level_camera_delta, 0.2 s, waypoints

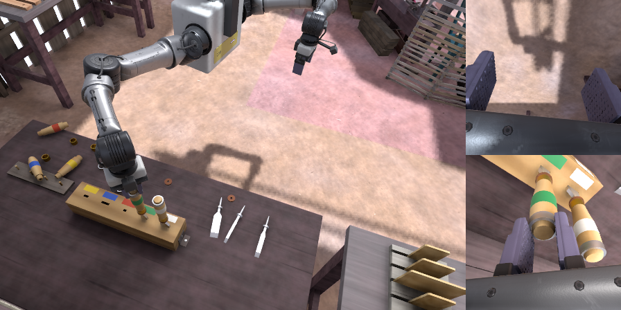R -238 724 430, 1 100 -2, 90 0 43, 26. L 329 706 1034, 0 100 0, -50 0 -87, 94. Base. Camera 983, 5 79 61, 100 -6 0

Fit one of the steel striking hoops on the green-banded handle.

R501519506502500501499 L500500505500500500500 B500500500
